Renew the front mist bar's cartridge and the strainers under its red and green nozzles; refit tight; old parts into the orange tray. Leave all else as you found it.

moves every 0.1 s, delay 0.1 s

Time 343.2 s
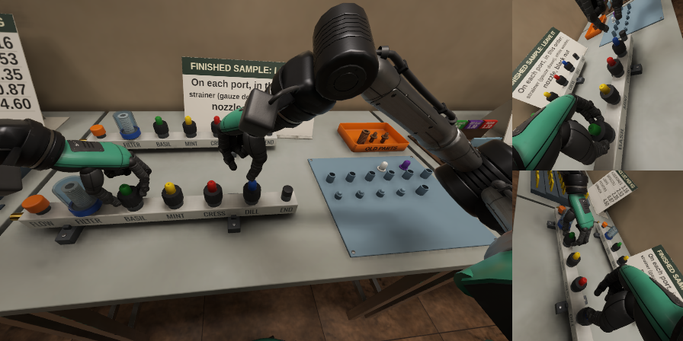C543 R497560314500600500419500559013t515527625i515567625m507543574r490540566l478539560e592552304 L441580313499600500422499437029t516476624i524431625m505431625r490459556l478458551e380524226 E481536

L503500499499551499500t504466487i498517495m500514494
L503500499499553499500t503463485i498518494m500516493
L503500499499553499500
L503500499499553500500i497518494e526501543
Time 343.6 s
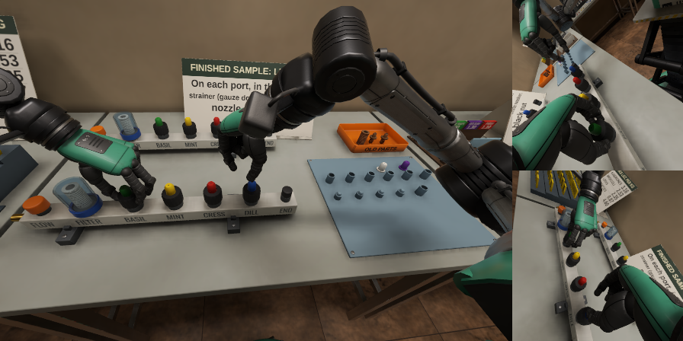C543 R497560314500600500419500559013t515527625i515567625m507543574r490540566l478539560e592551304 L441580313499600501400499509029t517475624i525432625m506431625r490457556l478458551e384529239 E481536

L503500498499554500500t503462485
L502500498498554500500e532495539
L502500499498553500500t503464485
L502500499499553501500t502465486i497517494m499515494e530494528
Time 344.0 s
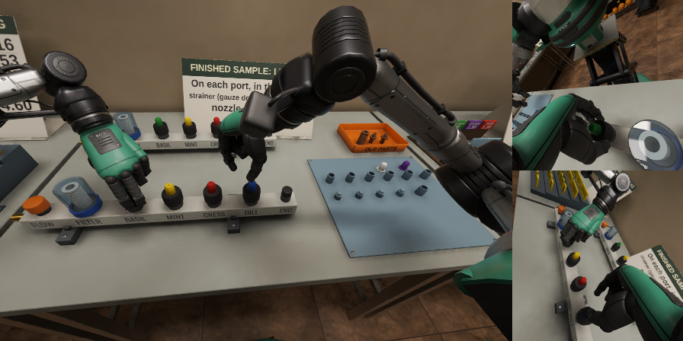C543 R497560314500600500419500559013t515527625i515567625m507543574r490540566l478539560e592551304 L441580313500600501443499582029t517475624i524431625m506431625r490457556l478458551e398529260 E481536

L502500499499553501500t502467487i497516495m499514495e529483522
L501500499499540501500e523478515
L501500499498520500500t501465486i498518494m501515494
hold
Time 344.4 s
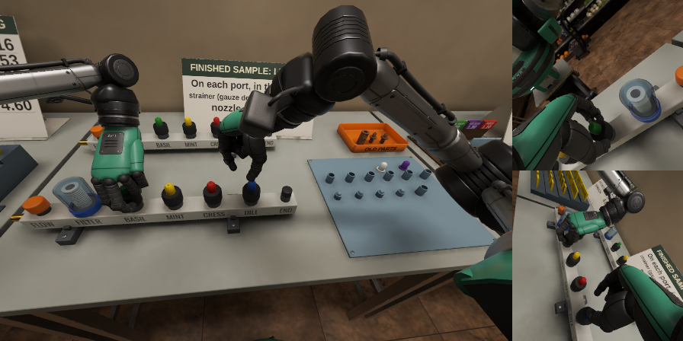C543 R497560314500600500419500559013t515527625i515567625m507543574r490540566l478539560e592551304 L441580314500600501494499600029t517475624i523431625m505431625r490457556l478458551e405523265 E481536

L501500499499501500500t501464485i498519494
hold
Lt501465486i497518495
Lt501468488i497517495m499515495
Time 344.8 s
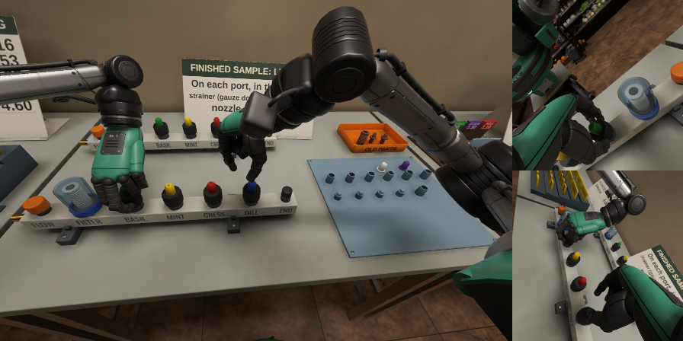C543 R497560314500600500419500559013t515527625i515567625m507543574r490540566l478539560e592551304 L441580313500600500497500600029t516475624i525431625m506431625r490457556l478458551e407523266 E481536

L501500498500499500500t500484496i498508498m500507498
L501500498500497500500t500501500i500500499m501500500
L501500499499494500500i500499500m501499500
L501500499499490500500t500501500i500498500m500498500
L500500500500482500500t500500499i500498501m500498500e493499494
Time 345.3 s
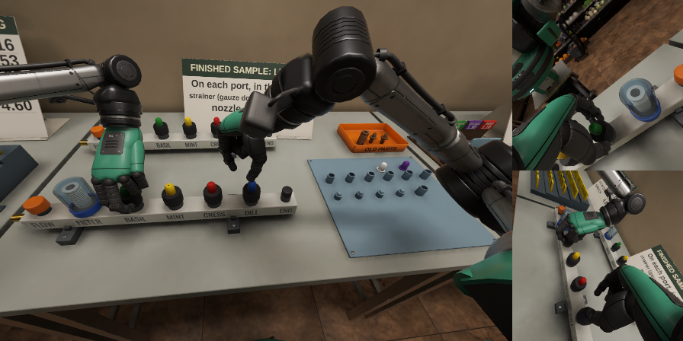C543 R497560314500600500419500559013t515527625i515567625m507543574r490540566l478539560e592551304 L441580313500600500492500600033t516478624i525430625m507430625r490457556l478458551e406523266 E481536

L500500500500473500500t500502500i500497500m500496500
L500499499500463500500t500506500i500493500m500494500r500502503l500501501
L500499499500454500500t500506500i499495500m500496500r500502507l501502505e475501477
L499499499500449500500t500504500i499498500r500500505l500502504
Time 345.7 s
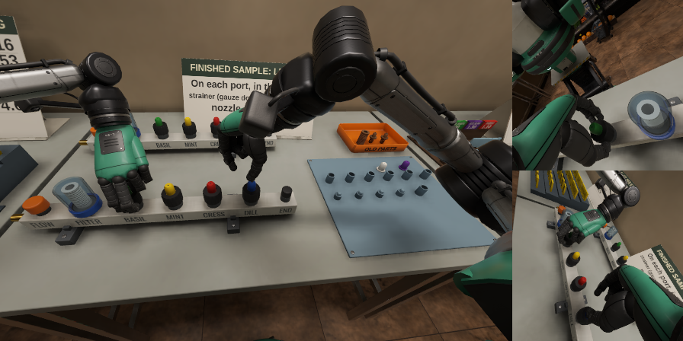C543 R497560314500600500419500559013t515527625i515567625m507543574r490540566l478539560e592551304 L441580313500600500455500589040t516481624i525426625m507426625r490458557l478458551e401524262 E481536

L499499500500447499500t499500500r500500503l501502505e470498466
L500500500500447499500r500500502l500501504
L500499500500447499500l501501504e473495458
L500499499500448499500t500499500r500500502l500500502
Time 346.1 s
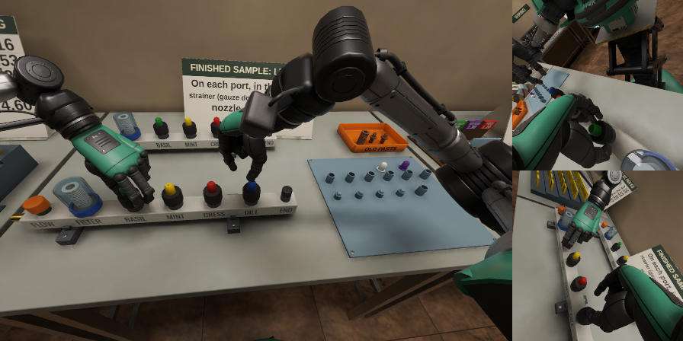C543 R497560314500600500419500559013t515527625i515567625m507543574r490540566l478539560e592551304 L441580313499600500406499533045t515484624i524424625m507424625r490459562l479461557e389523248 E481536

L501498499501448499500r500500502l500500501e481491459
L501499499501450500500l500500501
L501498499501453499500
L501499499500457499500r500501501e498481478
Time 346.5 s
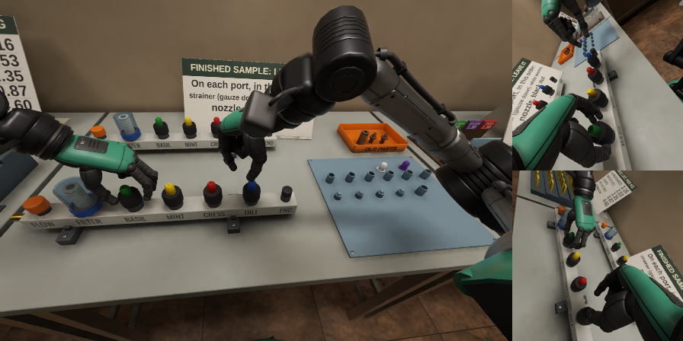C543 R497560314500600500419500559013t515527625i515567625m507543574r490540566l478539560e592551305 L441580313499600499409499458044t515483624i524424625m507424625r490459565l478461559e382519232 E481536

L502499499500460499500
L502499499500463500500e503485493
L502500499499463500500e500500499
L500500500499461500500e498510505
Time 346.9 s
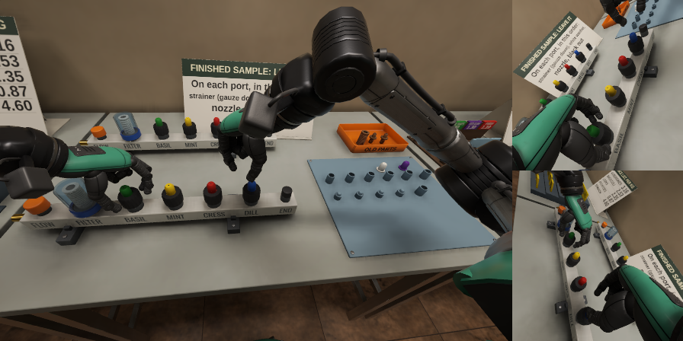C543 R497560314500600500419500559013t515527625i515567625m507543574r490540566l478539560e592552304 L441580313500600500450500414044t515483624i524424625m507424625r490460566l479461560e381512225 E481536

L499500501499458500500e499512512
L499500501499454500500
L500501500499450501500
L500499501499447502500e523483542
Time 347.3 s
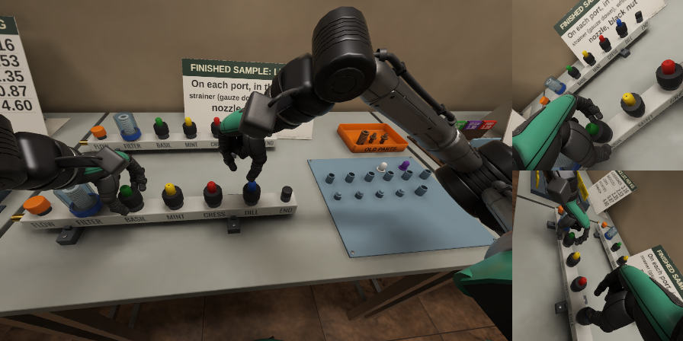C543 R497560314500600500419500559013t515527625i515567625m507543574r490540566l478539560e592552305 L441581313501600499509499400044t515483624i524424625m507424625r490460566l479461560e382515230 E481536

L500500501499447501500
L499500501499447501500e532489544
L499500500499446501500e536488541
L499499500499446501500
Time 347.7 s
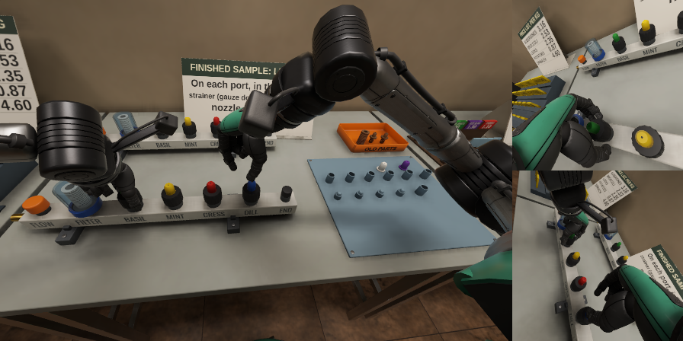C543 R497560314500600500419500559013t515527625i515567625m507543574r490540566l478539560e592551304 L441580313501600501576500436044t515483624i524424625m507424625r490460566l479461560e393510247 E481536

L500500500498447501500e532500532
L500500500498447501500e535491526
L500500500499448501500e536483519
L500498500500464500500e526484510
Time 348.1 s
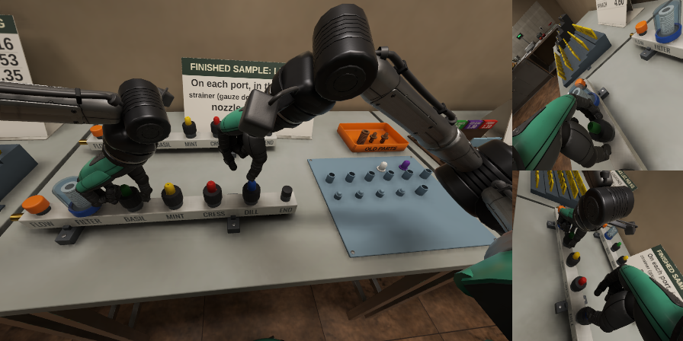C543 R497560314500600500419500559013t515527625i515567625m507543574r490540566l478539560e592551304 L441580313500600500600500509044t515483624i524424625m507424625r490460566l479461560e407507261 E481536

L500499500500484500500
Le505496501
hold
hold
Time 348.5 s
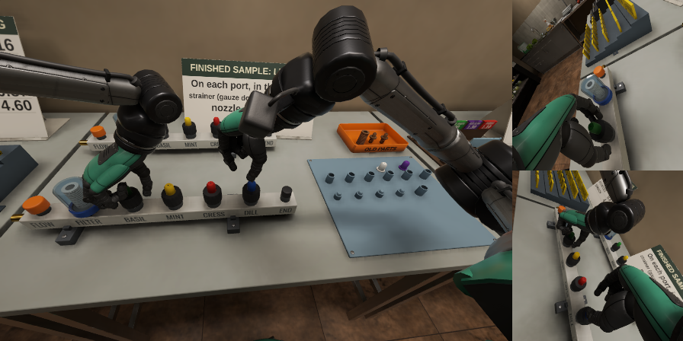C543 R497560314500600500419500559013t515527625i515567625m507543574r490540566l478539560e592551304 L441580313500600500591500541044t515483624i524424625m507424625r490460566l479461560e414503264 E481536

hold
L500500499500502499500t500496500i500505500m500504500
L500500499500504499500t500490500i500510500m500510500
L500499500500508500500t500495500i500502500m499502500
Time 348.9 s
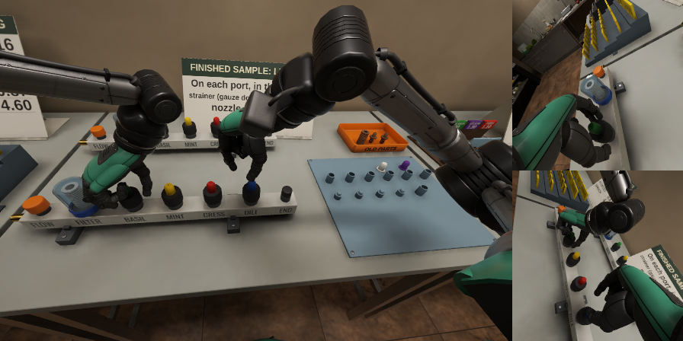C543 R497560314500600500419500559013t515527625i515567625m507543574r490540566l478539560e592551304 L441580313500600500592500540043t515482624i524425625m507424625r490460566l479461560e414502263 E481536

L500499500500513500500t501481496i499508498m499508498r500500498l500499498
L501499500500521500500t503467488i498516495m499514494r500500497l501500497
L501500500500530500500t505458481i497523492m499520491l501500497e491492489
L500500499500541500500t504460482m500518492r500500497l501499497
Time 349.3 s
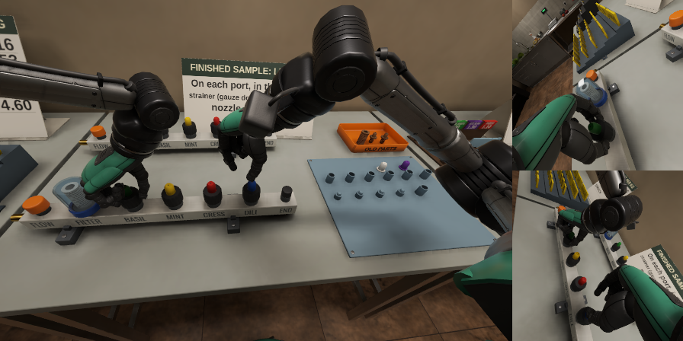C543 R497560314500600500419500559013t515527625i515567625m507543574r490540566l478539560e592551304 L441580313500600500598500521030t516475624i524429625m506430625r490460564l479461558e412501261 E481536

L500499499501549500500t505459481i497525492m500520492r500500497l501500497e476491474
L501499499501552499500t504459481l500500498
L501500500500553499500i498525492r500500497l500500498e469500466
L502500500500553499500t504461482l500500498
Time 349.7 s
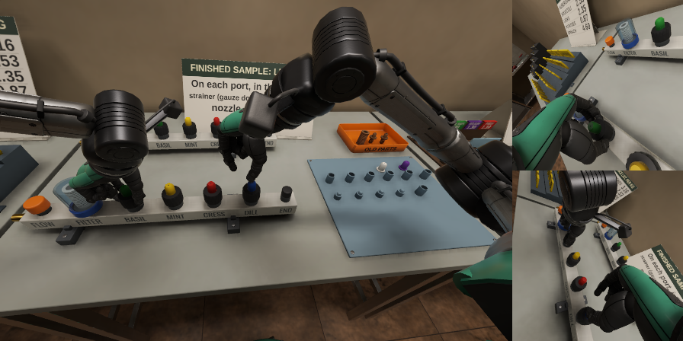C543 R497560314500600500419500559013t515527625i515567625m507543574r490540566l478539560e592552304 L441580313500600500589500455029t515473624i523429625m506430624r490460561l479461555e403499251 E481536

L503500499501553499500t505462483i498524492m499519492r500499497l500499498
L503500499501552499500t505464485i498522493m499519493l500499498e464528460
L504499499501551499500t505467487i498521494m500518494e467537463
L503499499501547499500t505468487i498520494m501517494r499499499l500499499
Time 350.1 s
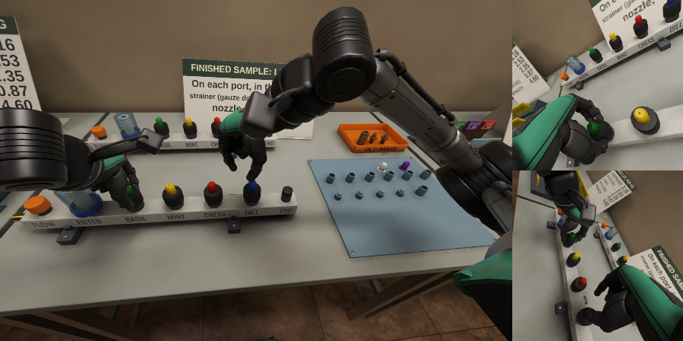C543 R497560314500600500419500559013t515527625i515567625m507543574r490540566l478539560e592551304 L441581313500600500531500405029t513474624i523429625m505430625r490459557l479460552e388505235 E481536

L503499499501544499500t506469488i498519494l500499499
L503499500501542499500t506470489i498518495m501516494r500499499
L503499501501540499500t507471490i497517495r500498499
L503499500500539499500t507472490i497515495m500515494e495523503
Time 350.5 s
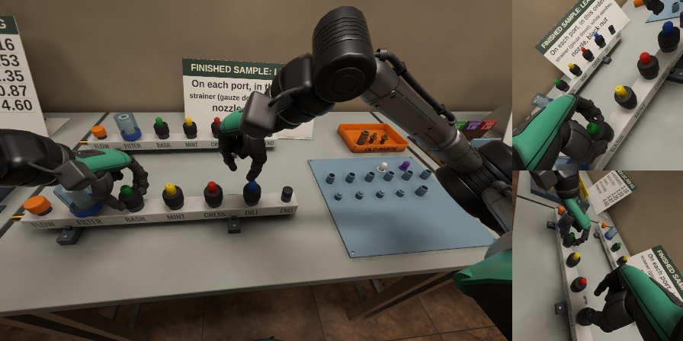C543 R497560314500600500419500559013t515527625i515567625m507543574r490540566l478539560e592551304 L441581313499600500465500406029t512474624i525431625m505430625r490459556l478458551e381515225 E481536

L503499500500540499500t507472490i497514496m500513495
L503499500500542499500
L503499500499545500500t505468488i498516495m500513495
L503500499499549500500t504463485i497519494m500515494e511510534
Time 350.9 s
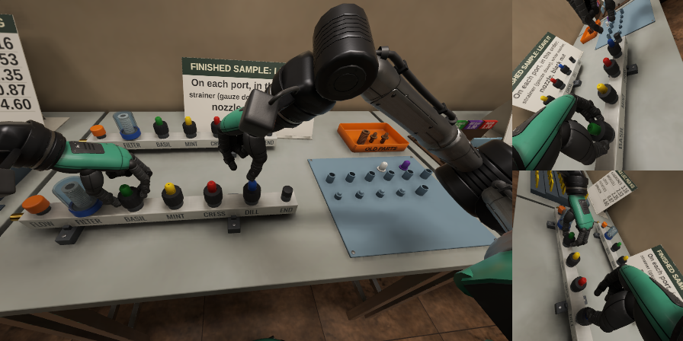C543 R497560314500600500419500559013t515527625i515567625m507543574r490540566l478539560e592551304 L441580313499600501418500443029t516476624i524431625m506432625r490457556l478458551e380523228 E481536

L503500499499549499500t504462484m500516493
L503499499499540498500
L503499499499532499500i498520494m500515494e514502527
L503500498499529500500
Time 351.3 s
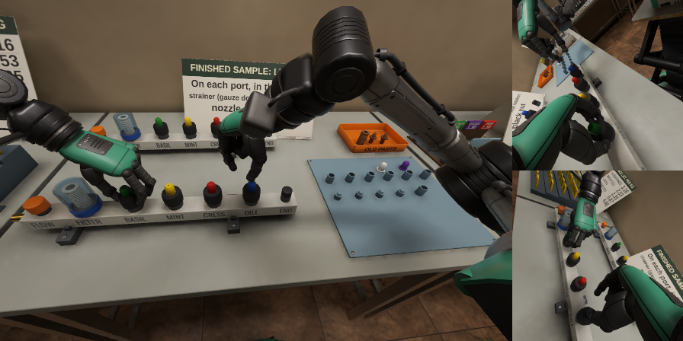C543 R497560314500600500419500559013t515527625i515567625m507543574r490540566l478539560e592551304 L441581313500600501400499506029t517475624i524431625m505432624r490457556l478458551e384527241 E481536

L503500498498529500500t502463485
L503500498498529500500t501465486i497519494m501514494
L502499498498529500500t501466487i497518494m501513495e517498521
L502500498499528500500t501468488i497516495m500512495
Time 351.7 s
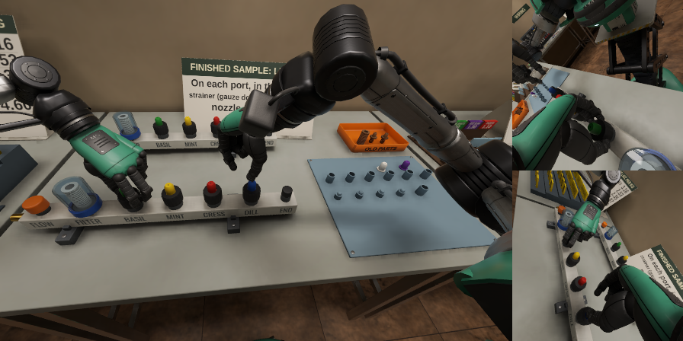C543 R497560314500600500419500559013t515527625i515567625m507543574r490540566l478539560e592551304 L441581313500600501411499546028t517475624i525431625m505432624r490457556l478458551e390528251 E481536

L502500498499528500500t501470489
L502500498499528500500t501471490i497515496m500511496
L502500499498525500500
L502500499498515500500
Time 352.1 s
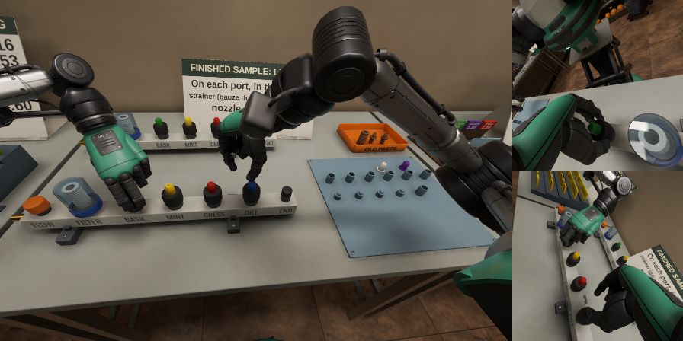C543 R497560314500600500419500559013t515527625i515567625m507543574r490540566l478539560e592551304 L441581313500600501438499578029t517475624i524431625m505432624r490457556l478458551e397528259 E481536

Lt499469489i497517495m501512496
Lt498467487i497518494m500513495
hold
L501500498
Lt498464486i498519494m501514494
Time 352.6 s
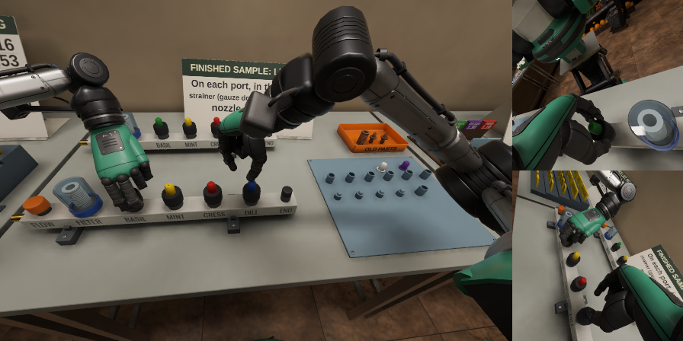C543 R497560314500600500419500559013t515527625i515567625m507543574r490540566l478539560e592551304 L441581314500600500448500585029t518475624i524431625m505433625r490457556l478458551e399528261 E481536

L501500498500502500500t498464485i498520494
L501500498500504500500e503496503
L501500498499508500500i497519494
L501500498499512500500t498465486
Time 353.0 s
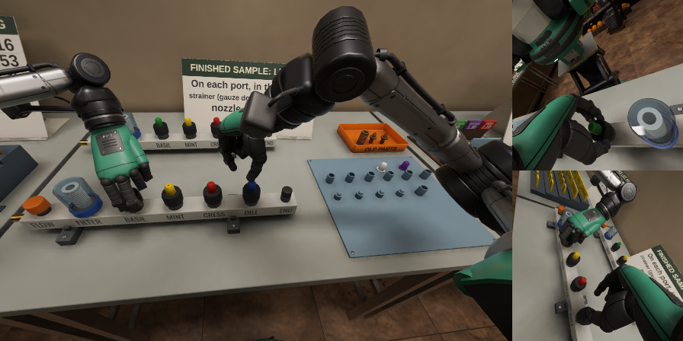C543 R497560314500600500419500559013t515527625i515567625m507543574r490540566l478539560e592552304 L441581314500600501452499587028t517475624i524431625m506432625r490457556l478458551e400527261 E481536

L501500498499516500500
L501500499499517500500t497466487i498518495m500513495
L501500499499515500500
L500500498499510501500
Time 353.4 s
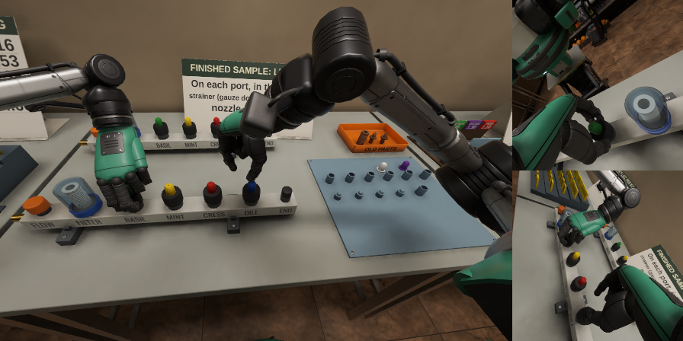C543 R497560314500600500419500559013t515527625i515567625m507543574r490540566l478539560e592552304 L441581314501600500471500596028t518475624i524431625m505433625r490457556l478458551e402527264 E481536

hold
L500500498500502500500t494467487m501512495
hold
Lt493468488i497517495
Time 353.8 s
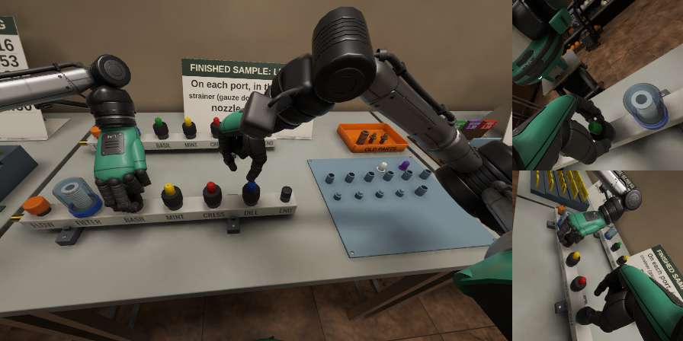C543 R497560314500600500419500559013t515527625i515567625m507543574r490540566l478539560e592552304 L441581313500600501477499597028t519475624i524431625m505433624r490457556l478458551e403527264 E481536

hold
L500500499499502500500t493469488m501511496
L500500499499505500500t492468488e504494502
L500500499499509501500t492468487m501512495
L500500498500513501500t492466487i498518494e507490504
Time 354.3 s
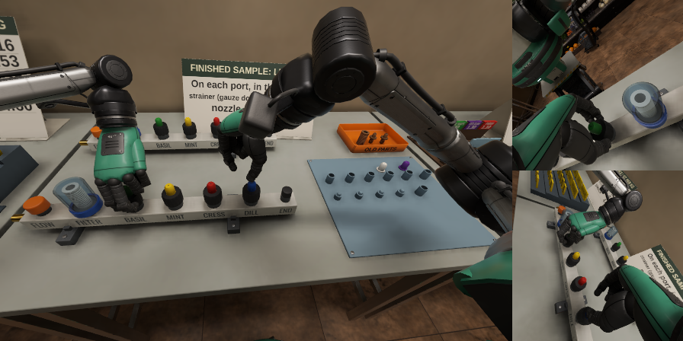C543 R497560314500600500419500559013t515527625i515567625m507543574r490540566l478539560e592552304 L441581314501600500481500598028t518475624i523430625m505433625r490457556l478458551e404526265 E481536

L500500498500516500500
L500500499500518500500t492465486i498519494m501513495e508488503
L499500499500516500500
L499499499500510500500t491464485i498520494e505492502
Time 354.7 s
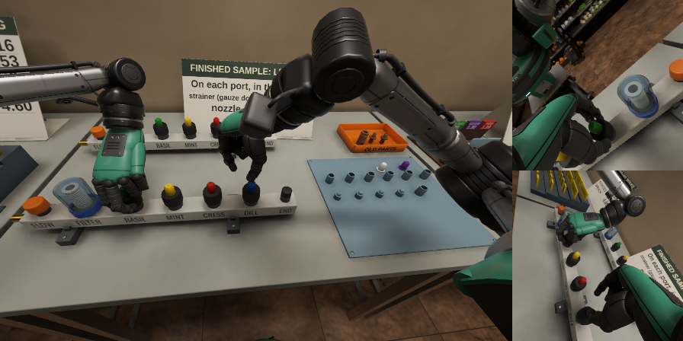C543 R497560314500600500419500559013t515527625i515567625m507543574r490540566l478539560e592552304 L441581313500600500502500600028t519475624i523430625m505433624r490457556l478458551e407522266 E481536

L499499499500505501500
L498500499500503501500
Lt489465485
hold
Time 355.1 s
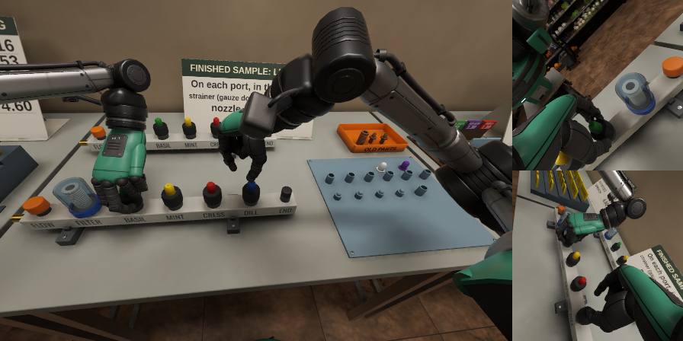C543 R497560314500600500419500559013t515527625i515567625m507543574r490540566l478539560e592552304 L441581314500600500507500600028t519475624i523430625m505433625r490457556l478458551e408521267 E481536

hold
Lt494479494i499512497m501508497
Lt498496500i500502500m500501500
Lt500501500i500499500m500499500
Lt500501500i500498500m500498500
L499500499t499501500i500498500m500498500
Lt499502500i500497500m500498500
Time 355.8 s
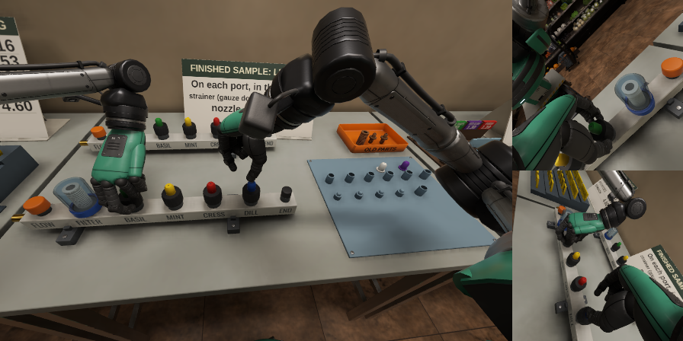C543 R497560314500600500419500559013t515527625i515567625m507543574r490540566l478539560e592552304 L441581313500600500508500600033t520478625i523428626m504431625r490457556l478458551e408521267 E481536

Lt498507499i500493500m501492500r500502502l500501502
Lt497513499i500488500m501487500r500501504l500501503
Lt497512500m501487500r500503505l501503504
Lt497507500i500495500m501492500r500501506l501501505
